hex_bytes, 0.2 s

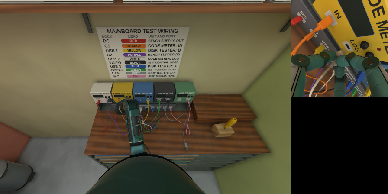R -130 652 481, 1 68 73, 87 -37 33, 6, tips 0 -16 152, 2 1 145, -14 8 152. Base. Head 0 50. Camera 814, 0 77 64, 100 0 0

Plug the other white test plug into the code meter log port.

8057FA80A81480A7F7FFF8007D481983F82582D7B1824832800800800800800
